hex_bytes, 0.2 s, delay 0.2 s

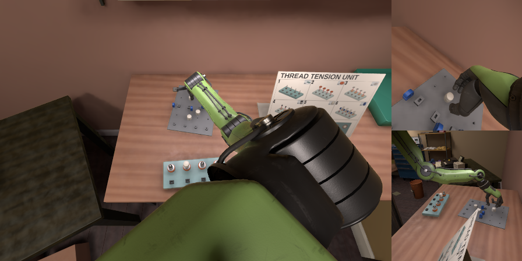R -20 727 596, 0 100 0, -3 0 100, 34, tips 14 22 124, 24 71 125, 6 71 125, -10 40 66. Base. Head -40 62. Camera 785, 0 88 47, 100 0 0

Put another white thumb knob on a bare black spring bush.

82684185180980A7DBA5B800800800800800800800800800800800800800800800800800
